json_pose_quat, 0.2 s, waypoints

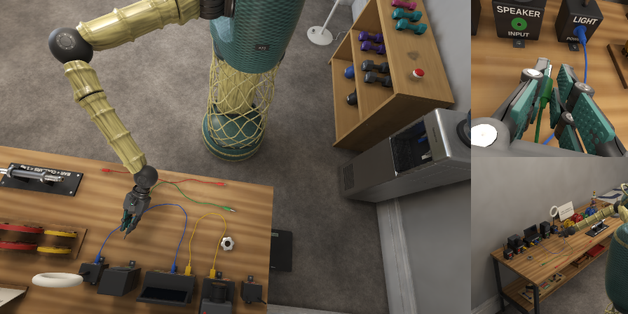R 866 -569 89, 71 -39 -59, -49 -87 0, 13. Base. Camera 963 -250 1055, -36 13 -92, 8 99 11
{"arm": {"position": [0.866, -0.569, 0.089], "rotation": [0.113, 0.864, -0.224, 0.438], "gripper": 0.013}, "base": [0.000, 0.000, 0.000]}

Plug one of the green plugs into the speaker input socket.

{"arm": {"position": [0.888, -0.556, 0.080], "rotation": [0.088, 0.856, -0.160, 0.484], "gripper": 0.007}}
